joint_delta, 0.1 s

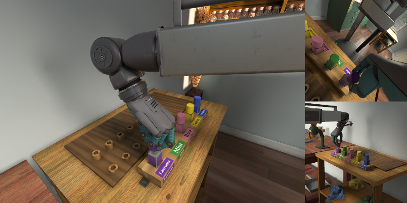R joints -18 85 227 5 -113 -168, 640 192 109, 14 1 -99, -98 -12 -14, 24, tips 14 25 122, 23 63 123, 6 63 123, -8 29 64, -17 31 57. Torso joints 684. Camera 498 428 367, 47 -75 -46, -85 -52 -2

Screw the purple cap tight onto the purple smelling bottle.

R500494501499508498485t501511497i499495499m500496499r500500498l501500501
